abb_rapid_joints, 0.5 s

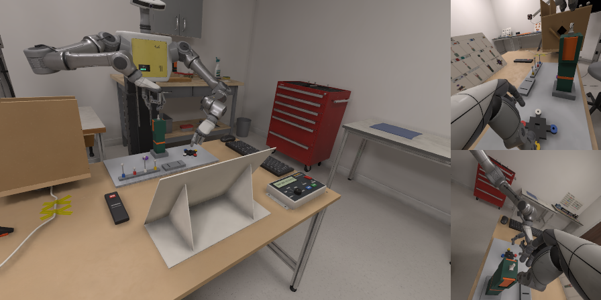R joints 52 63 -48 122 88 -58 -4, 569 -154 274, -5 7 -100, 37 93 5, 19, tips 16 33 134, 25 68 135, 7 67 135, -11 43 71. L joints 44 33 -52 89 76 -53 5, 631 35 78, -31 -27 -91, -66 75 0, 35, tips 14 -15 126, 16 -86 127, 7 -47 80, -11 -44 71. Torso joints 720. Base. Camera 1585 -526 557, -70 58 -42, 60 80 10
T_ROB_R: MoveAbsJ [52.0,63.4,-48.5,121.9,87.5,-57.6,-3.7], vmax, fine, tool0;
T_ROB_R: g_MoveTo 18.5;
T_ROB_R: Set_thumb [15.6,32.9,134.5];
T_ROB_R: Set_index [25.4,67.8,135.3];
T_ROB_R: Set_middle [6.6,67.5,134.9];
T_ROB_R: Set_ring [-10.8,43.3,71.1];
T_ROB_L: MoveAbsJ [44.1,33.4,-52.1,88.9,75.6,-52.6,4.8], vmax, fine, tool0;
T_ROB_L: g_MoveTo 35.3;
T_ROB_L: Set_thumb [13.5,-15.0,125.7];
T_ROB_L: Set_index [16.4,-86.4,126.8];
T_ROB_L: Set_middle [6.9,-46.7,79.8];
T_ROB_L: Set_ring [-10.7,-43.6,71.2];
Set_torso [720.1];
Set_base [0.0,0.0,0.0];

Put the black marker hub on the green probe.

T_ROB_R: MoveAbsJ [45.9,69.0,-47.0,125.5,75.3,-54.3,18.6], vmax, fine, tool0;
T_ROB_R: Set_thumb [15.9,32.6,133.6];
T_ROB_R: Set_index [25.4,68.4,135.2];
T_ROB_R: Set_middle [6.6,68.3,134.8];
T_ROB_R: Set_ring [-10.8,43.2,71.2];
T_ROB_L: MoveAbsJ [44.5,32.8,-52.3,87.6,76.9,-52.9,2.9], vmax, fine, tool0;
T_ROB_L: Set_thumb [13.5,-15.7,125.1];
T_ROB_L: Set_index [16.4,-86.5,126.8];
T_ROB_L: Set_middle [6.9,-46.7,79.9];
T_ROB_L: Set_ring [-10.7,-43.6,71.3];
Set_base [0.0,0.1,0.0];
